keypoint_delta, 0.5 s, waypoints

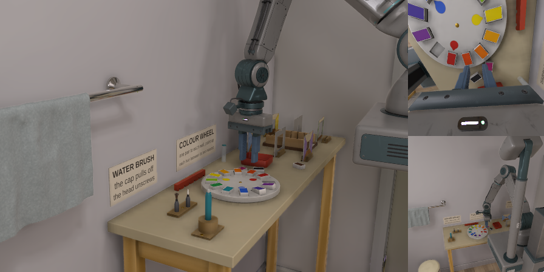R 125 345 1128, 0 100 0, -80 0 61, 26. Base. Camera 402, 0 25 97, 100 -1 0

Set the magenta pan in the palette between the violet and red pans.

R488517538498499498502499504 B500500500
